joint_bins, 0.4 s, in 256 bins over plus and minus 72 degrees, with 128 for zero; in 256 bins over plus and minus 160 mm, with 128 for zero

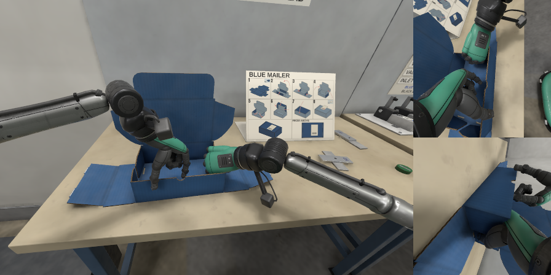R joints 70 57 -58 115 62 -42 -56, 609 -119 24, 78 -4 -62, -2 100 -9, 0, tips 13 40 124, 17 52 125, 6 46 62, -10 43 56, -22 42 51. L joints 109 34 -84 99 93 -73 12, 519 14 68, -20 14 -97, -55 80 23, 48, tips 15 -4 125, 15 -90 126, 6 -43 71, -10 -42 62, -22 -40 56. Torso joints 125. Base. Camera 220 -15 378, 83 -16 -53, -16 -99 5

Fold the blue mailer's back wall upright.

130 128 130 131 129 123 131 0 128 128 128 128 128 128 128 128 128 128 128 128 128 128 128 128 129 128 129 128 128 129 151 128 128 128 128 128 128 128 128 128 128 129 128 128 128 128 128 128 128 128
